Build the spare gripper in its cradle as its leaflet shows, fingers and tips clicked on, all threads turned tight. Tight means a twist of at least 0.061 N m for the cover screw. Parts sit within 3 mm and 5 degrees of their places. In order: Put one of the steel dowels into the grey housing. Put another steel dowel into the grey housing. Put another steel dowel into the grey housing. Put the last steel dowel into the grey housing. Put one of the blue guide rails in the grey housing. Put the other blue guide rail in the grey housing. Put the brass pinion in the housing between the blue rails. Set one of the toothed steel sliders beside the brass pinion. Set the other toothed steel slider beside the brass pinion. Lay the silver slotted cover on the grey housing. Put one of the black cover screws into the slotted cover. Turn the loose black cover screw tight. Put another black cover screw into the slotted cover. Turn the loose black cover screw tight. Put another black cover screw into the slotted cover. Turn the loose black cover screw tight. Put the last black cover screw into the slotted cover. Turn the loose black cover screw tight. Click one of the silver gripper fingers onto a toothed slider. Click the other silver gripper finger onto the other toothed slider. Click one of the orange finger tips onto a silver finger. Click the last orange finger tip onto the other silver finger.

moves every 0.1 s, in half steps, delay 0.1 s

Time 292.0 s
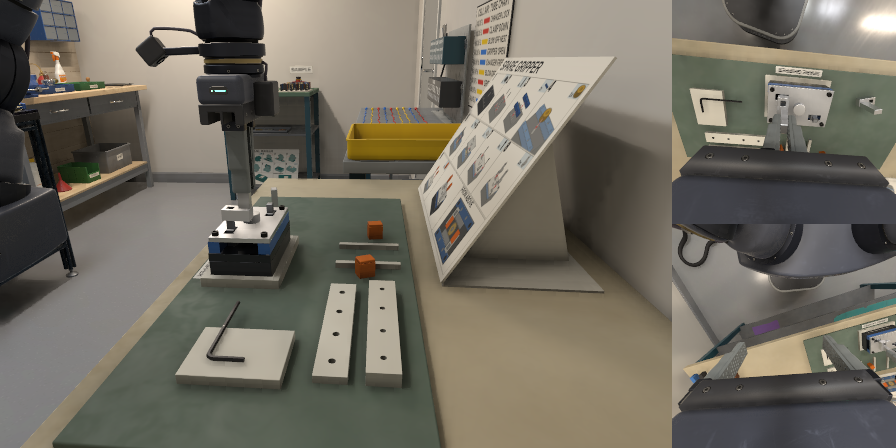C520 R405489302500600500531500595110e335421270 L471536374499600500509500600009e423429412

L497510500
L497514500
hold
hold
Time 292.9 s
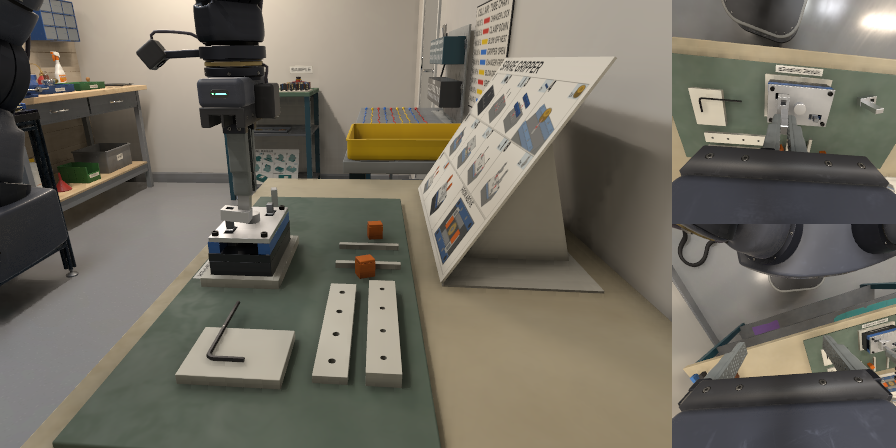C520 R405489302500600500531500595110e335421270 L471536373500600501509499600009e424429412

L490534496
L489538498
L492522501
hold
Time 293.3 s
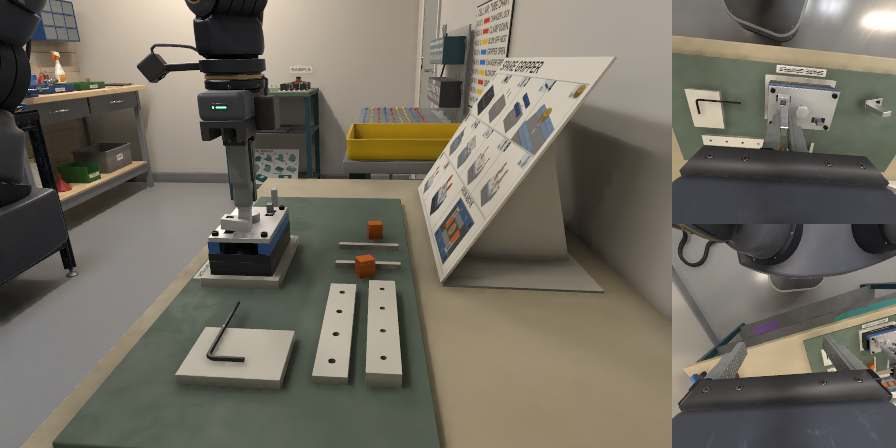C520 R405489302500600500531500595110e334421270 L471540373501600500509500600010e426430411

hold
hold
L492508501
L492500501
L493496499499498499500
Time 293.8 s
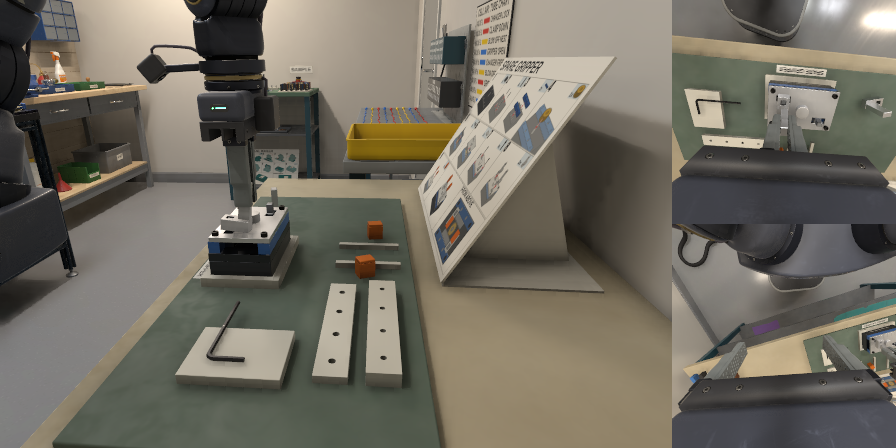C520 R405489302500600500531500595110e334421270 L471540373501600500509500600009e426430412

L493492499498498496500
hold
L496494499
hold
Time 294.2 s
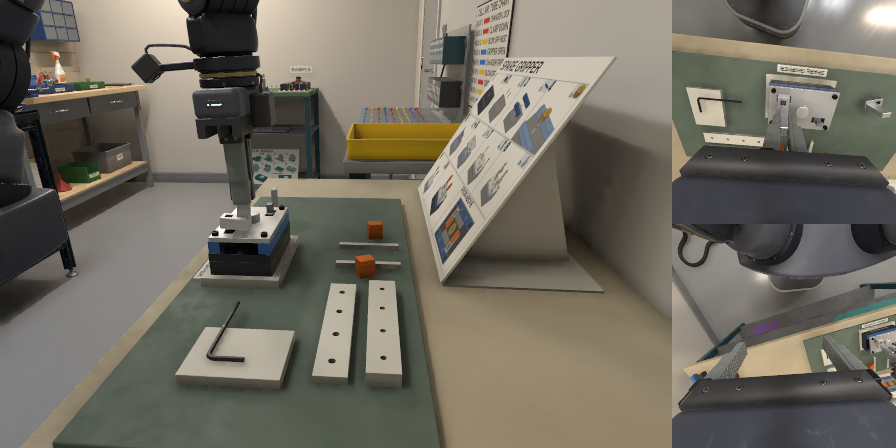C520 R405489302500600500531500595110e334422270 L471539373503600499508500600009e424429412

L497496500500500500500
hold
hold
L497492500500500503500
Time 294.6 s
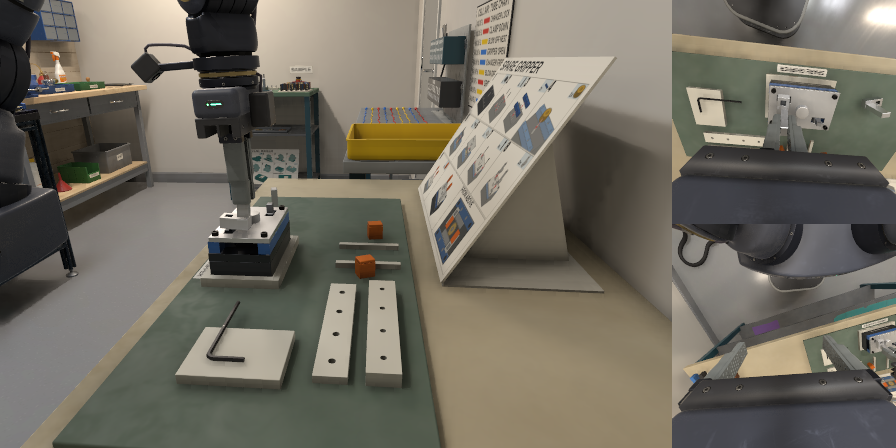C520 R405489302500600500531500595110e334421270 L471539373504600499508500600009e424429412

L497488500500500506500
L494486500500500506500
L494488500502500504500
hold
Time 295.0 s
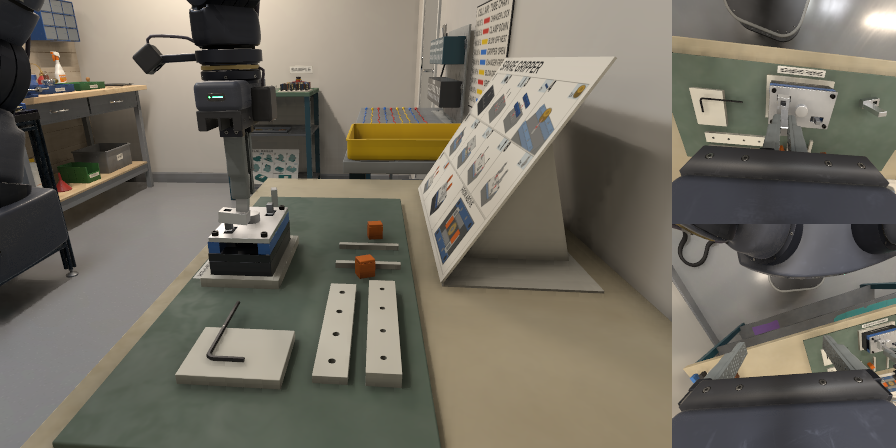C520 R405489302500600500531500595110e334421270 L471537373501600499508500600009e424429412

L496496499500500503500
hold
hold
hold
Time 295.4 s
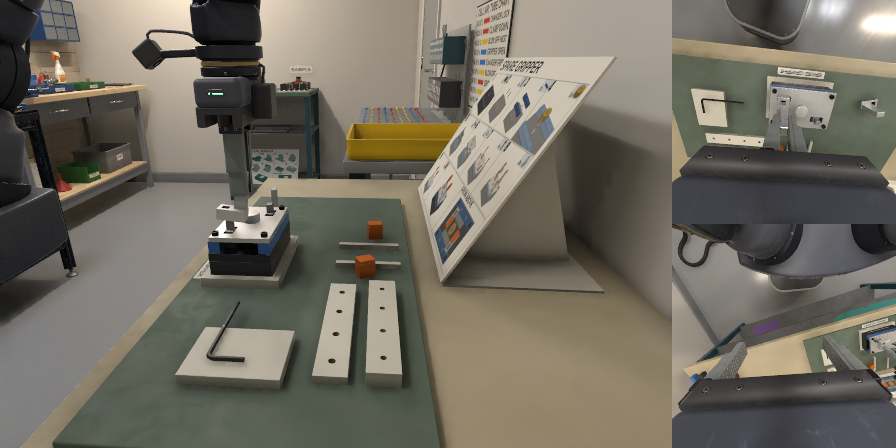C520 R405489302500600500531500595110e334421270 L470536373500600500508500600009e424429412

L499498501
L499500501
L499504501
L497510500
L497514500
L497522500
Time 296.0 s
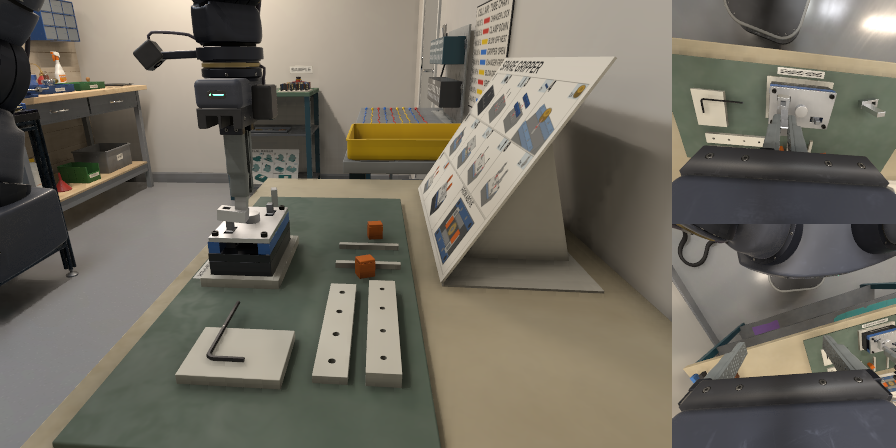C520 R405489302500600500531500595110e334421270 L470537373500600500508500600009e424429412

L497528500
L493532502
L493530502
L490526502
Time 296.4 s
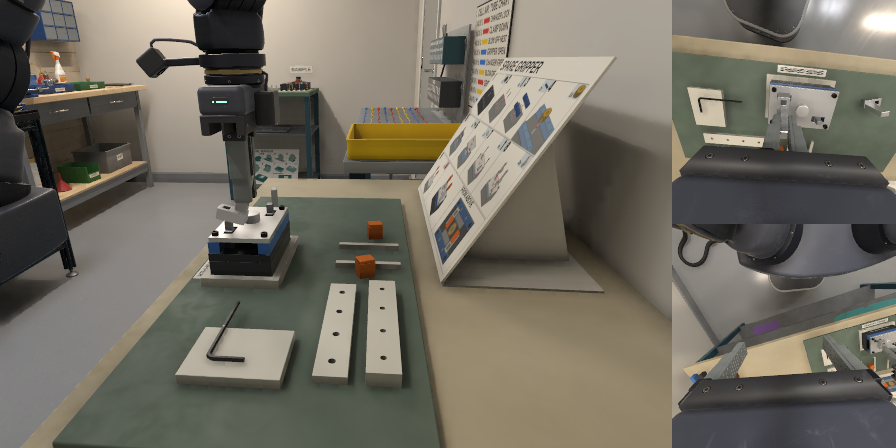C520 R405489302500600500531500595110e335421270 L471539373500600500508500600009e425430412

hold
L489516503
hold
hold
L489508503
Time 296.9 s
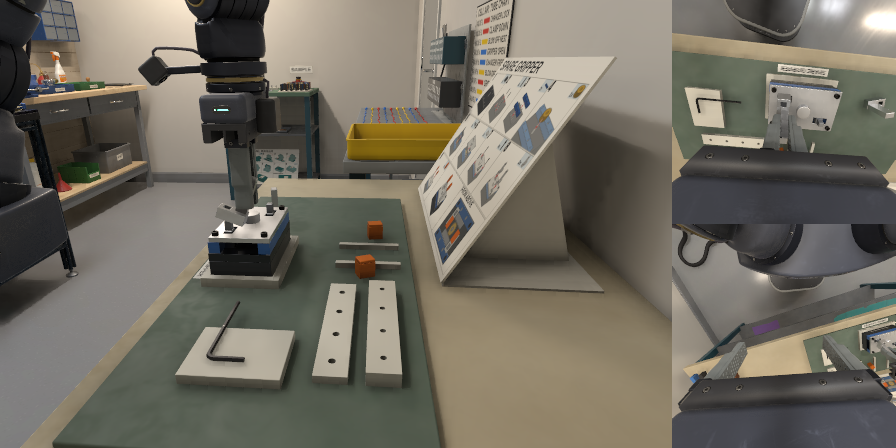C520 R405489302500600500531500595110e334421270 L472540373501600499508501600009e426430411

L489500503
L490496502501500499500
L493492502500502494500
hold
L500496500500500497500
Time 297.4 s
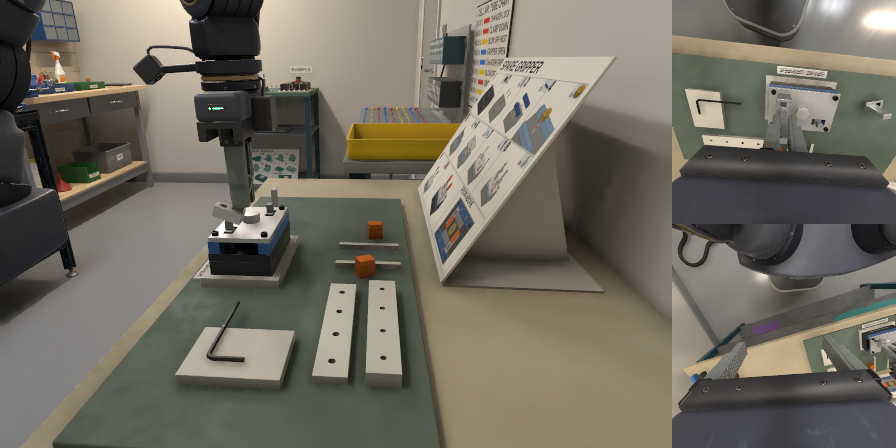C520 R405489302500600500531500595110e334422270 L470540373502600500509500600009e424429412

hold
hold
hold
L497494500
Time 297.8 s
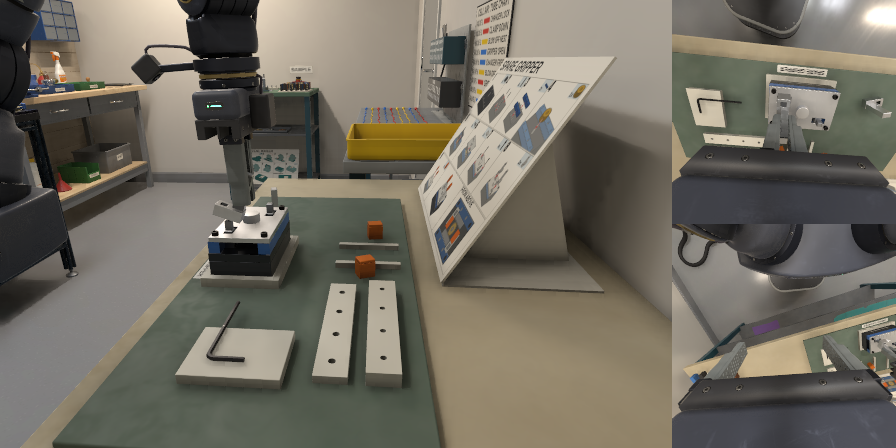C520 R405489302500600500531500595110e334421270 L471539373503600500509500600009e424429412

L497490500500500503500
L497488500
L499488501499500504500
L497486503500500503500
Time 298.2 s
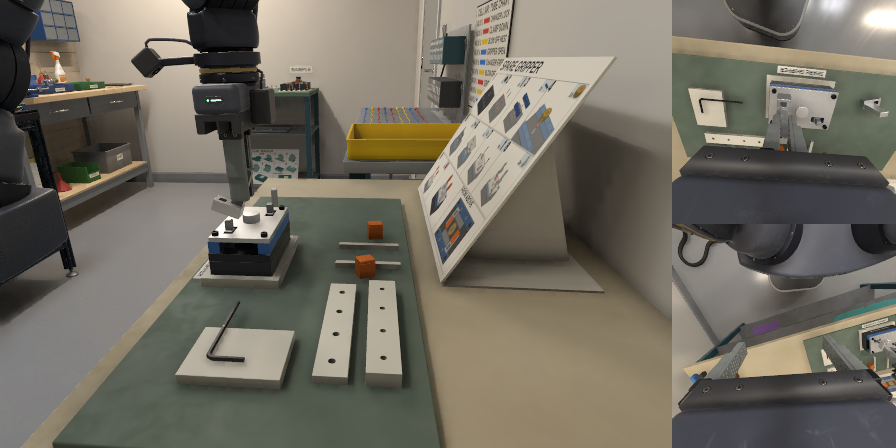C520 R405489302500600500531500595110e334421270 L470537373501600499509500600009e424429412

L497488500500500503500
L496492499
hold
hold
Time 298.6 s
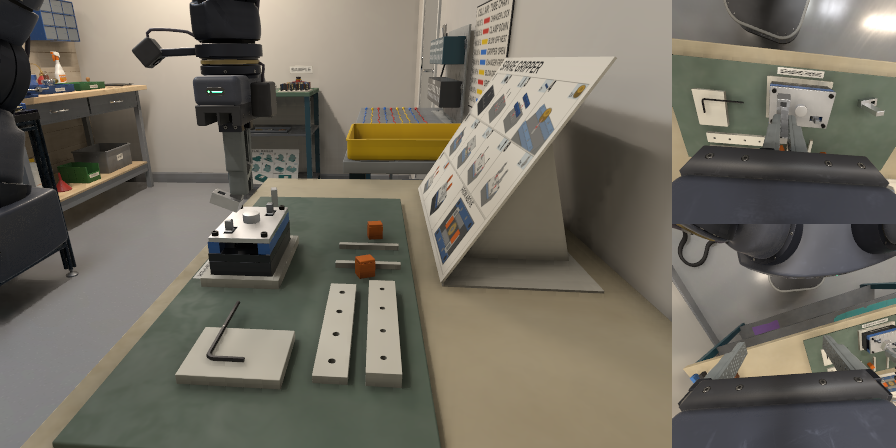C520 R405489302500600500531500595110e334421270 L470536373500600500509500600009e423429412

hold
L499502501
L499506501
L497510500
L499512499
L499514499
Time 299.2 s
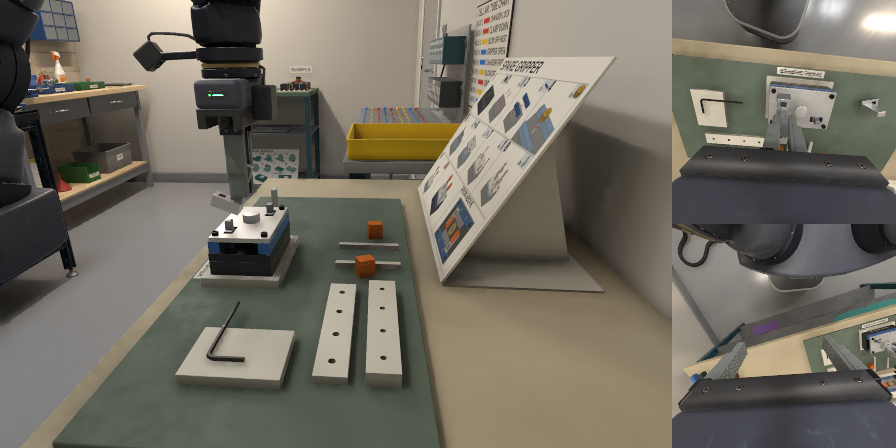C520 R405489302500600500531500595110e334421270 L470538373500600499509501600009e424429412

L499514501
L499514501
L499514501
L497518500
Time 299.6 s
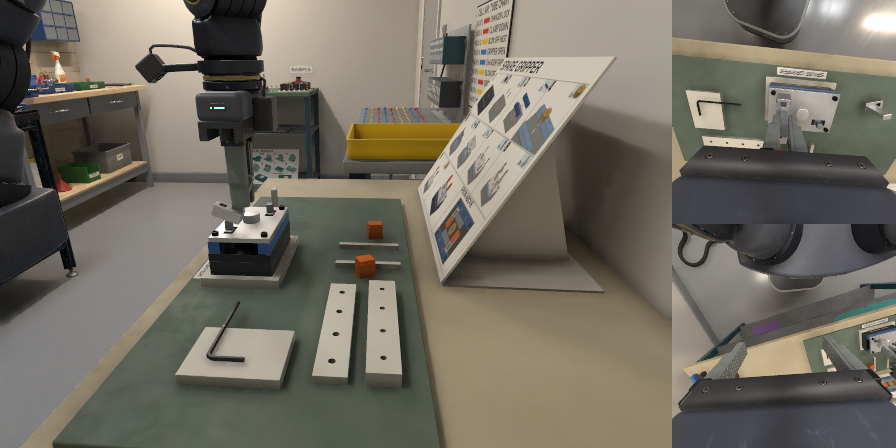C520 R405489302500600500531500595110e334421270 L470540373500600499509501600009e425430411

L497522500
hold
L493516502
hold
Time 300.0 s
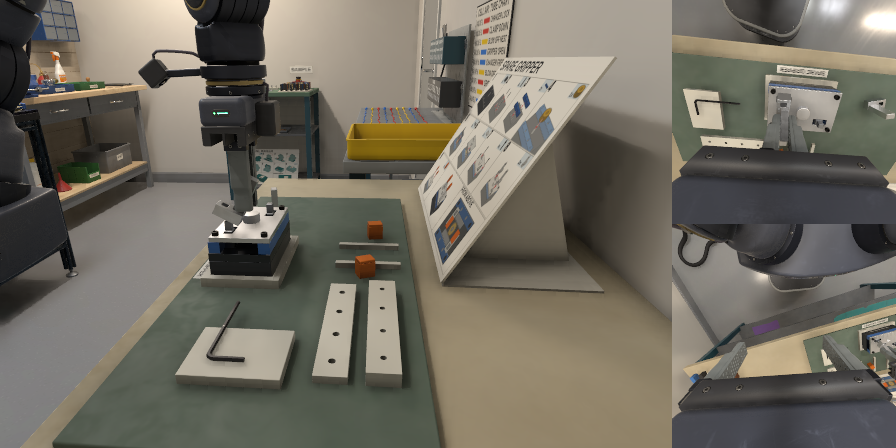C520 R405489302500600500531500595110e335421270 L471541373500600500509500600010e427430411

hold
L490506502
L490500502
L492496501501500499500
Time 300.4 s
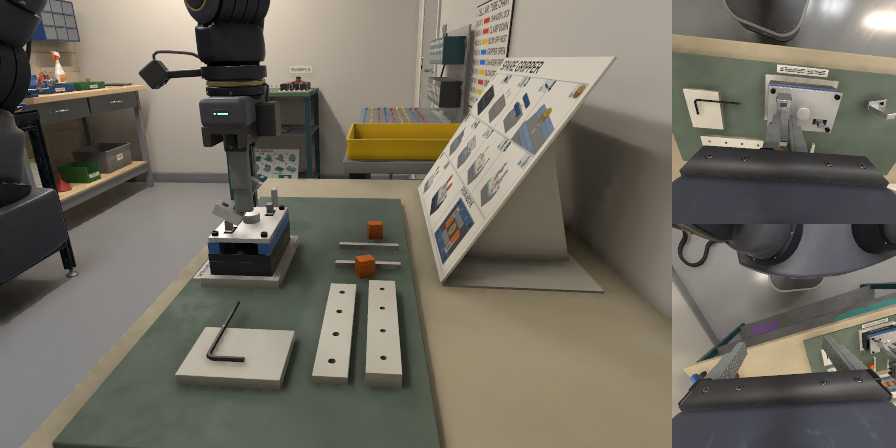C520 R405489302500600500531500595110e335421270 L471541373501600499509501600009e426430411

L494492500501500496500
L497494500500500494500
hold
L497498500
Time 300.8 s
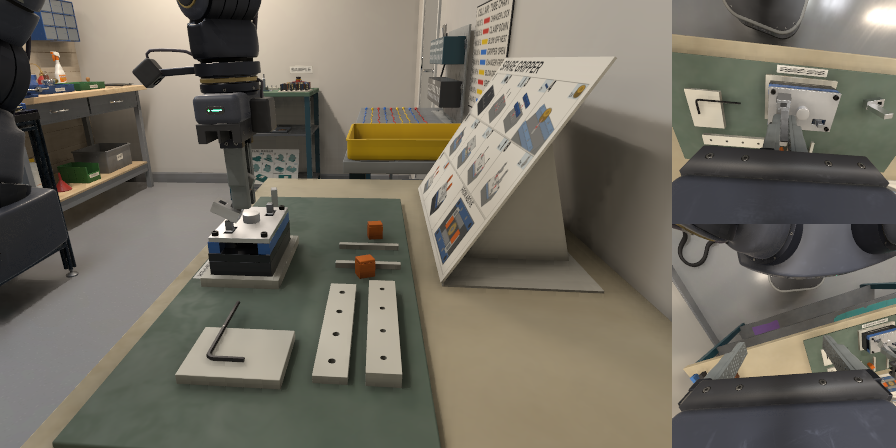C520 R405489302500600500531500595110e334422270 L471540373503600499509500600009e425429411

hold
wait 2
L499494501500500503500
L499488501
L497484500500500503500
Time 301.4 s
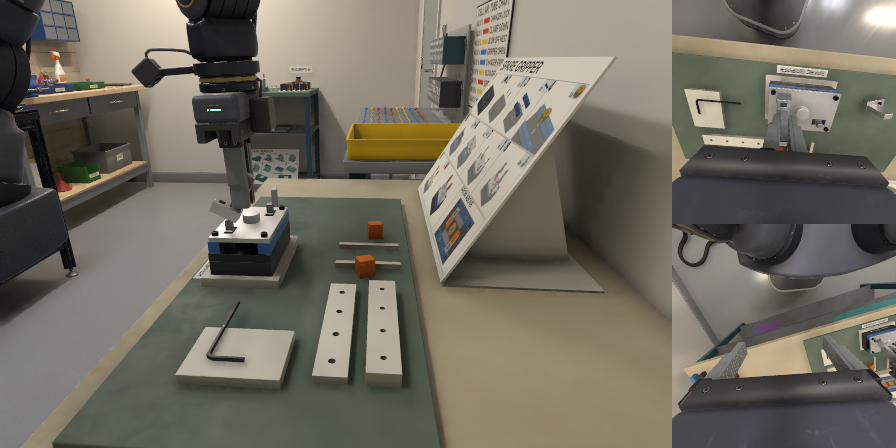C520 R405489302500600500531500595110e334421270 L471540373503600500509500600009e425429411

L497482500500500503500
L497484500
L497486500500500503500
L497490500
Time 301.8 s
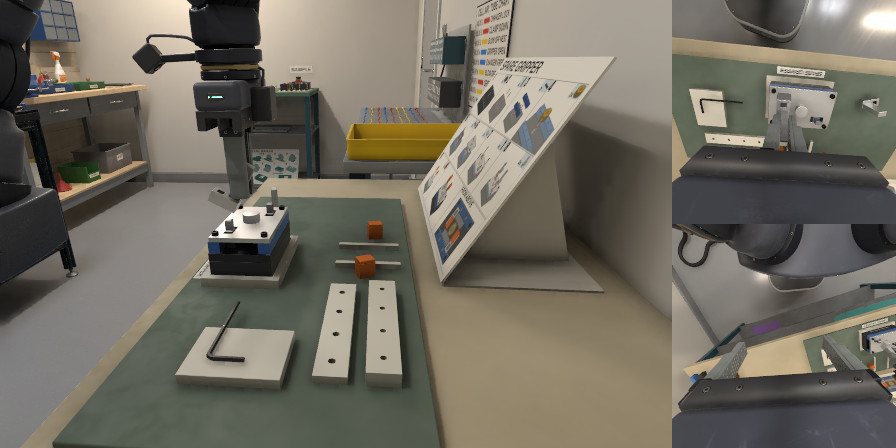C520 R405489302500600500531500595110e334421270 L470537373501600500509500600009e423429412

hold
hold
hold
L495506490500500494500
L493514478499502486500
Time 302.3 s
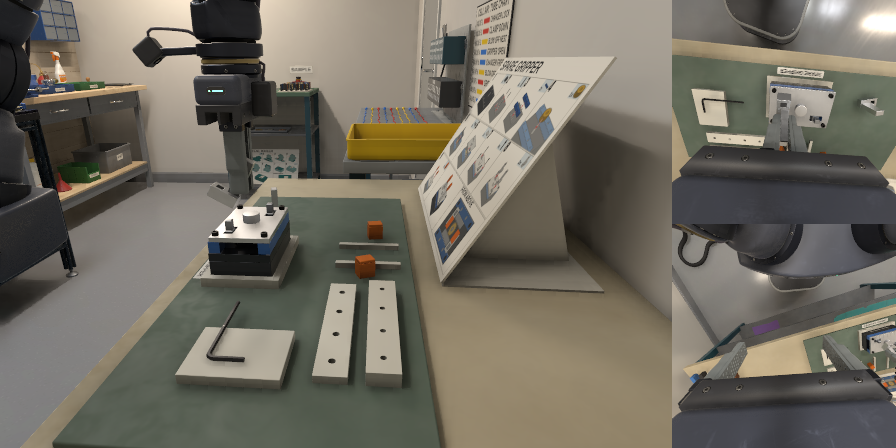C520 R405489302500600500531500595110e334421270 L470536373500600500509500600009e423428412

L486526458498504469500
L482534442496506459500
L479540439495506461500
L484544449494504468500e505496425
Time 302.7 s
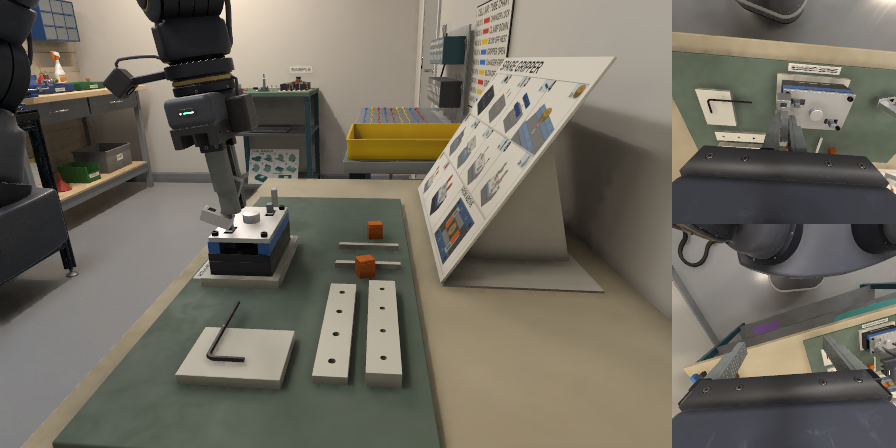C520 R405489302500600500531500595110e334421270 L468541365518598499511499599009e422427407

L486548455494504471500e501500397
L488548468497504479500e500504388
L490548481498502487500e507514402
L495540493e515518441
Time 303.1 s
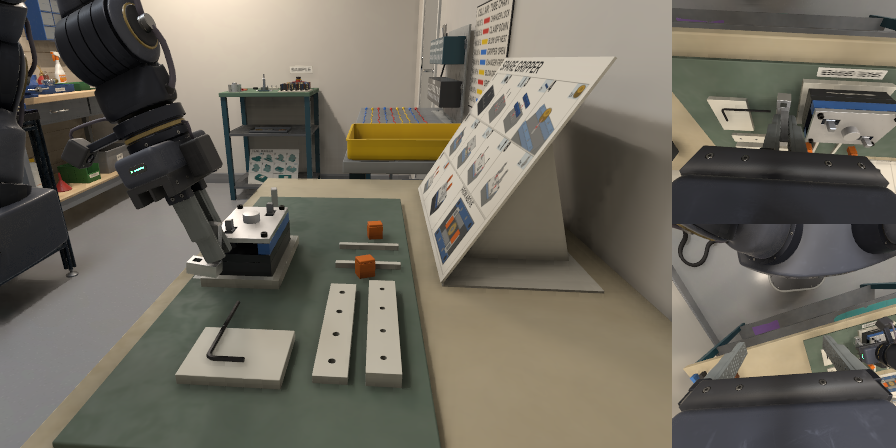C520 R405489302500600500531500595110e335421270 L466551356537593495515500599009e422427387

L496528499e517516475
L499516501
L499512501
L500506500
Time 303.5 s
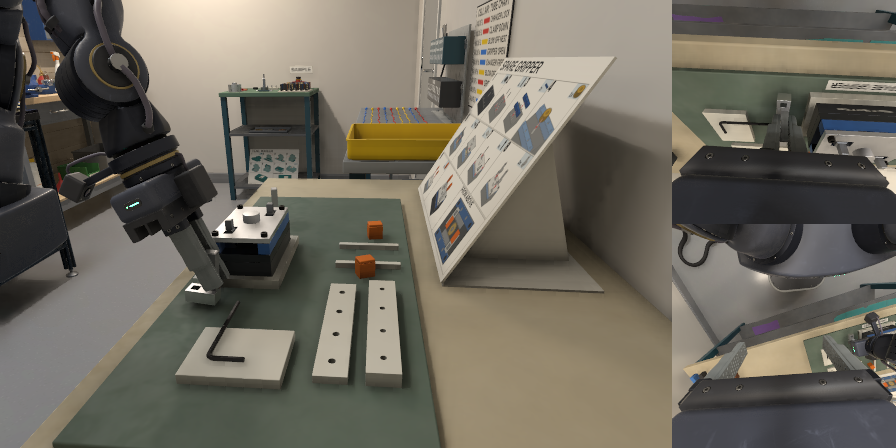C520 R405489302500600500531500595110e334421270 L465558355539592494514500599009e426430379

hold
hold
L500504500500500500515
hold
hold
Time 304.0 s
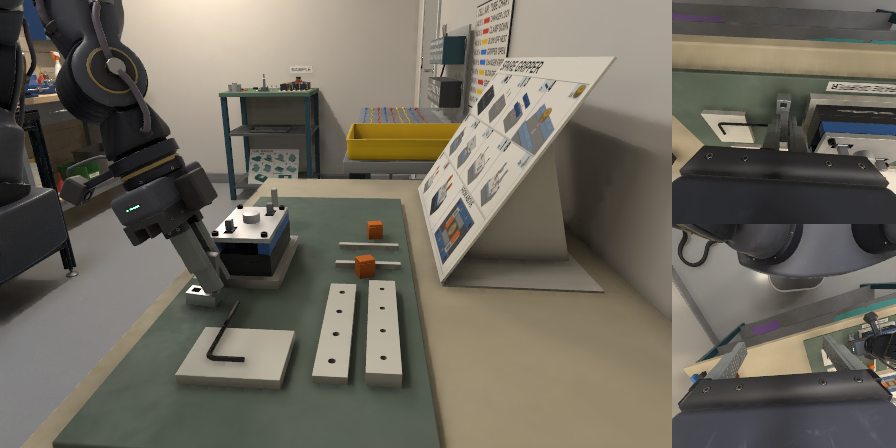C520 R405489302500600500531500595110e334421270 L465558355540592494514500599011e427431379

hold
hold
hold
L497488503
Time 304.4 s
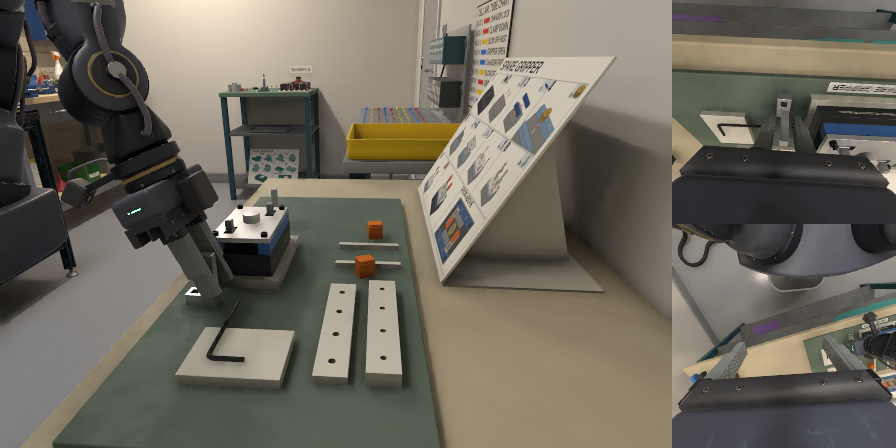C520 R405489302500600500531500595110e334421270 L465559355539592494514500599024e427431379

L499476501
L499454501
L500438500500500503500
L497436500501500511500
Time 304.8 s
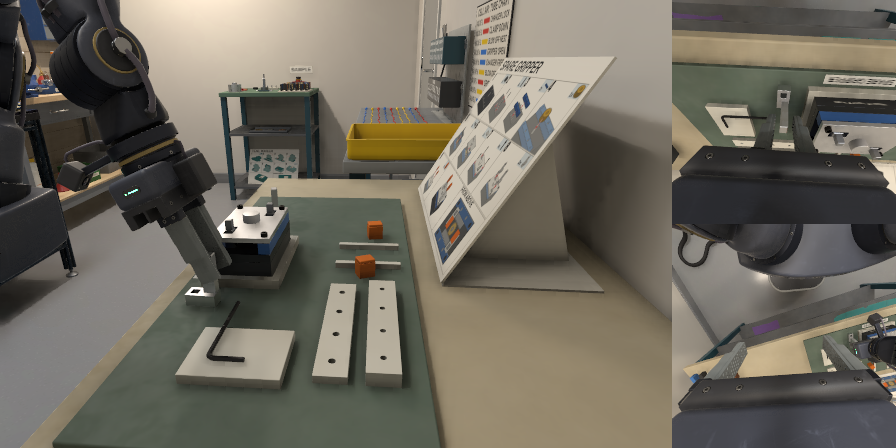C520 R405489302500600500531500595110e334421270 L465552355539592494514500599024e422428380

L496446502503500521500
L493462505506500529500
L489480503508500542500
L486494501507502546500
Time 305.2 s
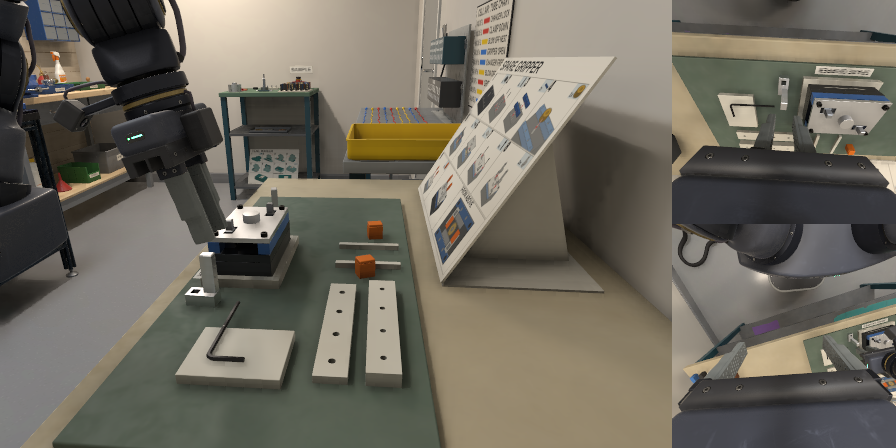C520 R405489302500600500531500595110e334421270 L465542355524597497514499599024e420425396

L487500499504502538500
L493500499502500525500
hold
L497500500502500504500
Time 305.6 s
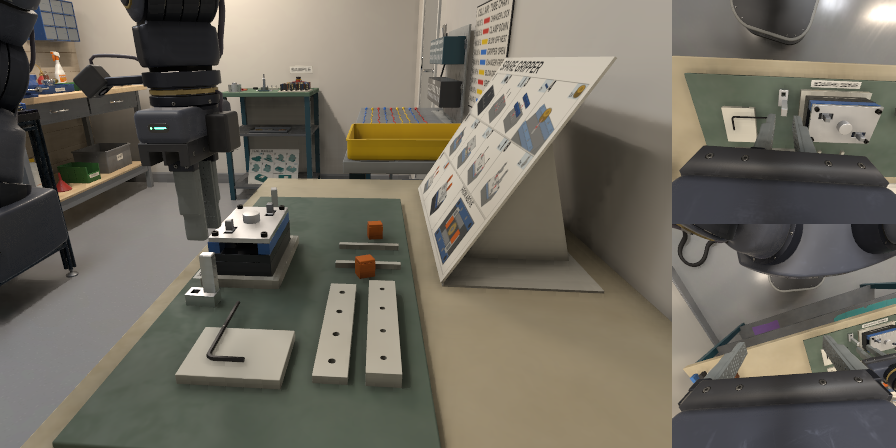C520 R405489302500600500531500595110e334421270 L463542355500600500514500599024e428430400

hold
hold
L499498501
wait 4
L499512501
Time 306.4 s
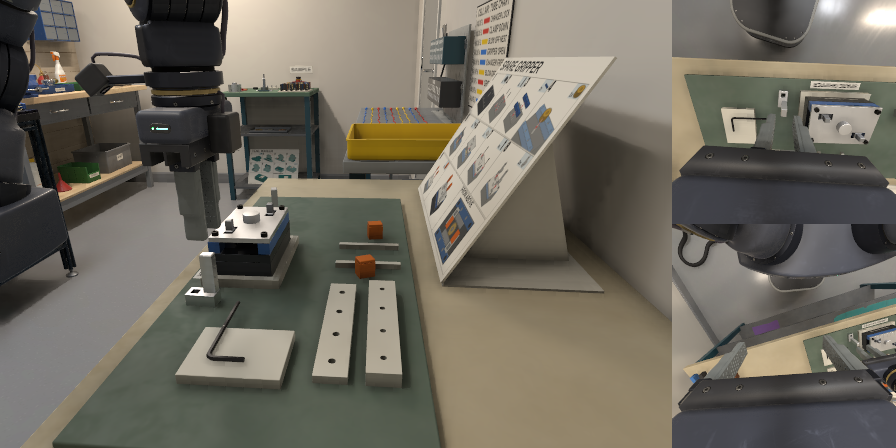C520 R405489302500600500531500595110e334421270 L463542355500600500514500599024e428430400

L496526502
L496540502
L499546501
L499542501499500499500
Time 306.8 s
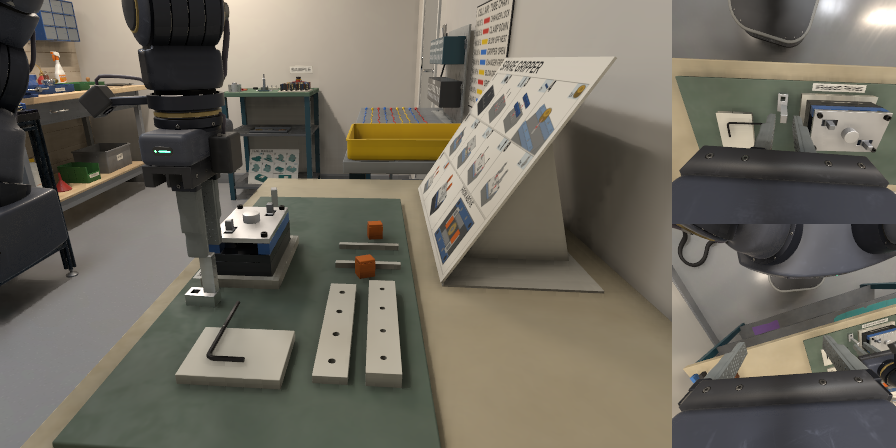C520 R405489302500600500531500595110e334421270 L463548355500600500514500599024e430432398

L499532501
L497516500
L497506500
hold
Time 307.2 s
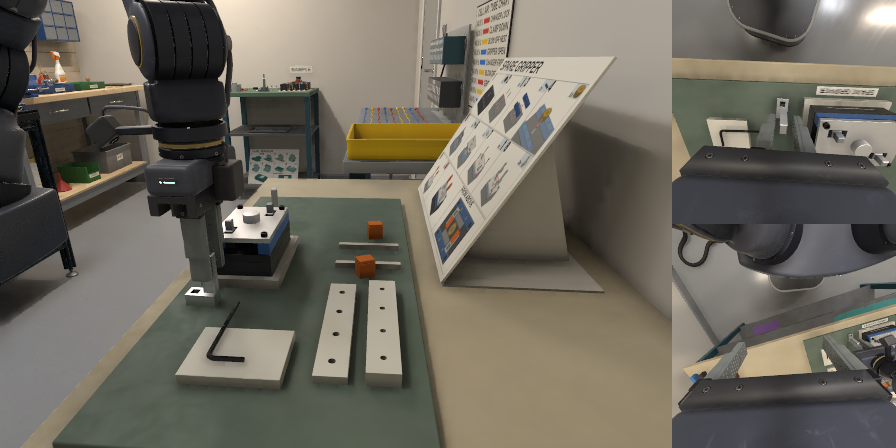C520 R405489302500600500531500595110e334421270 L463554355500600500515500599024e434434396

L500498500500500500476
hold
hold
hold
hold
